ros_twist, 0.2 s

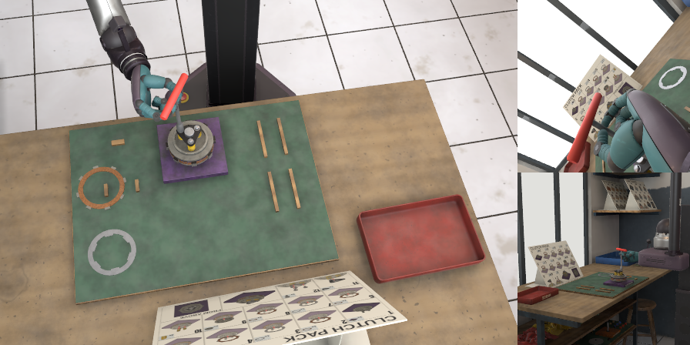R 449 -98 1026, 39 92 2, 92 -39 -4, 0, tips 17 35 106, 19 53 108, 7 45 63, -10 43 56, -22 42 50. Base. Camera 1026 14 1949, -42 5 -90, 1 100 4

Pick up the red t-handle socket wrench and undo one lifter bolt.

twist: {linear: {x: 0.000, y: 0.000, z: -0.009}, angular: {x: 0.00, y: 0.00, z: 0.00}}
gripper: {position: 0.000}
thumb: {thumb_x: 0.000, thumb_y: 0.000, thumb_z: 0.000}
index: {index_x: 0.000, index_y: 0.000, index_z: 0.000}
middle: {middle_x: 0.000, middle_y: 0.000, middle_z: 0.000}
ring: {ring_x: 0.000, ring_y: 0.000, ring_z: 0.000}
little: {little_x: 0.000, little_y: 0.000, little_z: 0.000}
cmd_vel: {linear: {x: 0.000, y: 0.000}, angular: {z: 0.00}}
